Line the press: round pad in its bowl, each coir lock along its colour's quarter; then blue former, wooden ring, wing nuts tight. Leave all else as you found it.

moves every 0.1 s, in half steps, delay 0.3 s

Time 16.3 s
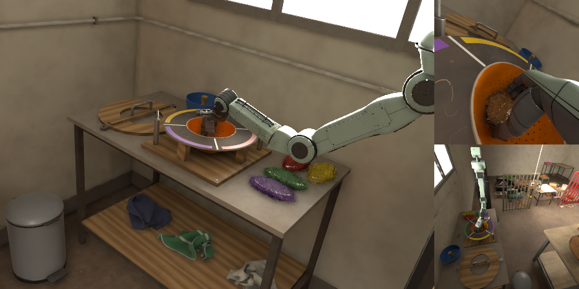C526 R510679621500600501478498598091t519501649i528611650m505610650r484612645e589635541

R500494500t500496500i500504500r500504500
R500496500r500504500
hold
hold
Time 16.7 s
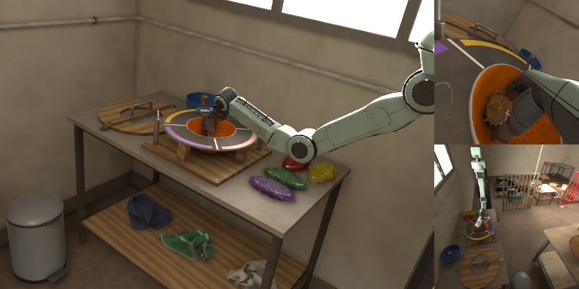C526 R510677621499600502478498598100t519496649i528616650m505616650r484616646e589634541

hold
hold
R502500501
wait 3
R500466500
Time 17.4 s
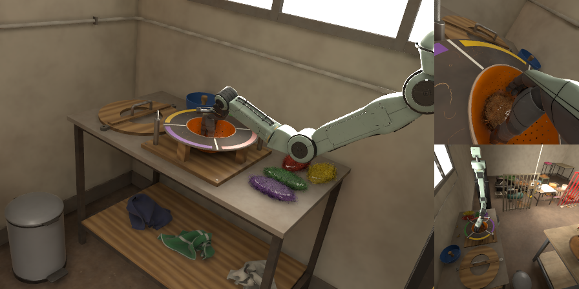C526 R510677621500600501478498598104t519494649i528618650m505618650r484619646e589634541

R500430500
R502406501
R508400499m500499500r500499500
R525404496498496499500t500504500i500496500m500496500r500495500
R545414496498490499500
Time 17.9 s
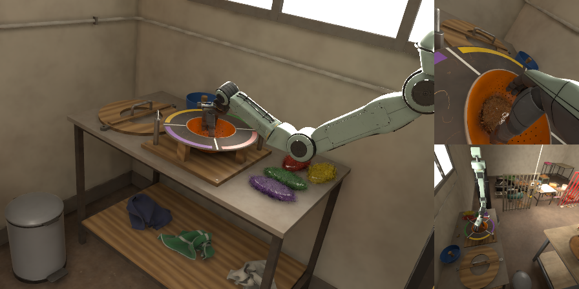C526 R510670621499600502478498598104t519494649i528618650m505618650r484619646e588633542

R570432497498486499500m500496500r500495500
R591452495498484499500t500503500i500497500m500495500r500495500
R599468494498482499500t500503500i500497500
R602474493498482499500t500503500i500497500r500498500
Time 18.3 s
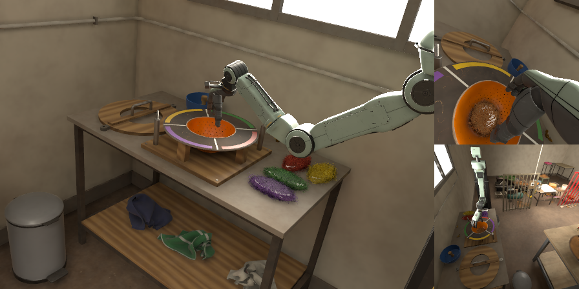C526 R515649620499600502475498597098t519498649i528614650m505615650r484615646e588631544

R602480493498482499500t500499500i500501500m500500499
R605484493498482499500t500499500i500501500m500500499
R605488493498482499500t500501500i500499500
R605492493498482499500t500501500i499500500
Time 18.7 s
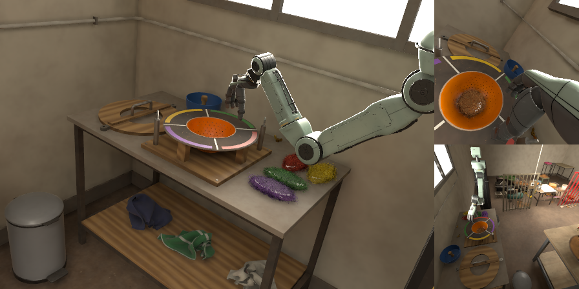C526 R536640619499600502462498593090t519501649i527611650m505610650r484610646e599639545

R605498493498480499500i500501500m500500501
R605504493498480499500i500501500m500499501
R604514495500482497500
R601526495500480497500
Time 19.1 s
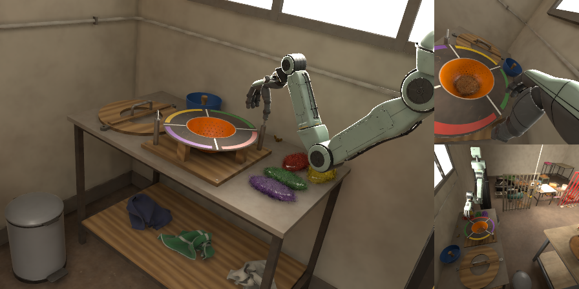C526 R559637617498600502450498586090t520501649i527611650m505610649r484610646e612645546

R592546493498480499500
R582564494498480499500
R571576495498482499500
R562582496498482499500
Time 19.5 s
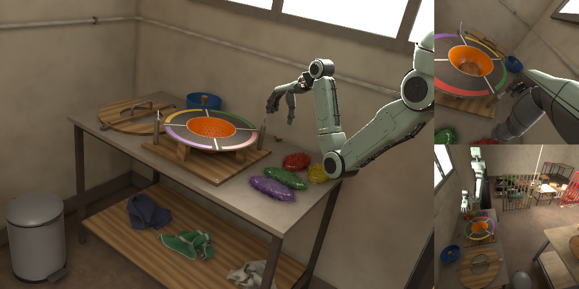C526 R581640615499600502437498578090t519501649i527612650m505609650r484610646e626650545

R558584496498482499500
R555584496498484499500
R538576496500488500500
R520562497
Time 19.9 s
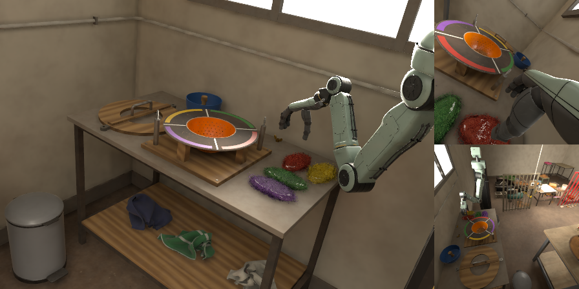C526 R597656614499600501426498567090t519501649i527612650m505609650r484610646e639657535

R507536500
hold
R500500500
hold
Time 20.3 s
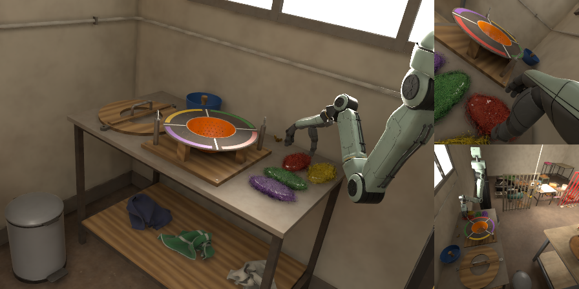C526 R606672613498600501420498560090t519501649i527612650m505609650r484610646e644660526

R500504500t500501500i500499500
R498526499t500506500i500497500m500499499
R498548499t500510500i500494500m500497499
R500552497t500512501i500493501m500497500
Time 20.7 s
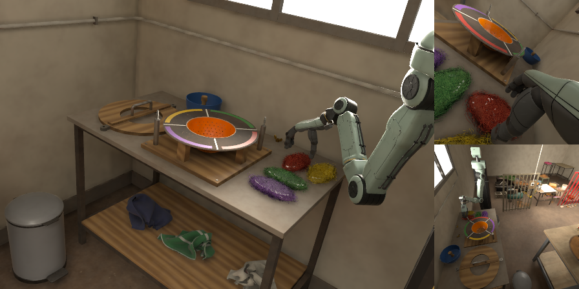C526 R606674613499600501420498561090t519501649i527612650m505609650r484610646e644660525

R501544498t500496500i500501500m500502501
R500532500
R500522500t500491499m500503500
R500512500t500495499
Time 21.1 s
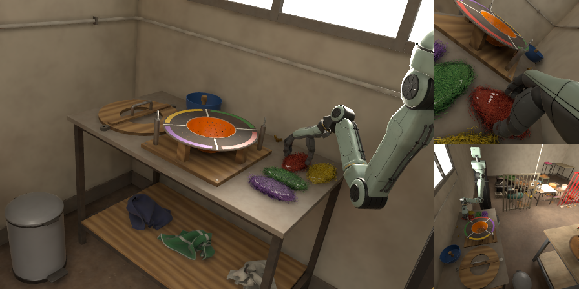C526 R606683613499600501420499561075t520512650i527606651m505606650r484610646e644661521

Rt500501500m500499500r500497500
R501504498500498500500t500507500i500496500m500497499r500494500
Rt500501500i500500499m500498500r500499500
R500504500500500500500t500504500i500497500m500496500r500498500
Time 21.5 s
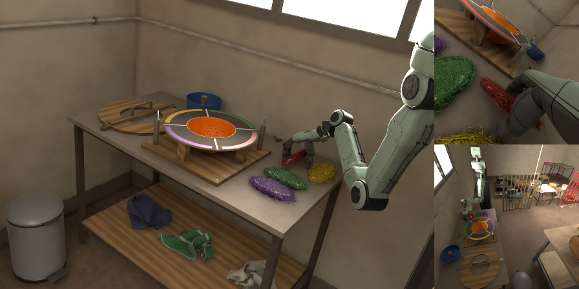C526 R606687613499600501421499561088t520503649i527610650m505610650r484610646e644662519

Rt500507500i500495500m500493501r500496500
Rt500510500i500491500m500495500
Rt500510500i500491500m500495500r500495500
Rt500504500i500496500m500495500r500495500
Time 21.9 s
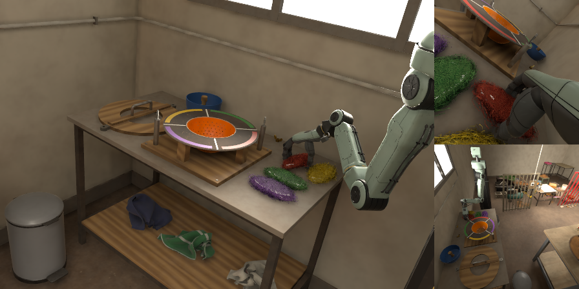C526 R606687613499600501420499560084t520504649i527608650m505607650r484607646e644662520

Rt500505500i500497500m500495500
Rr500497500
Rt500505500
hold
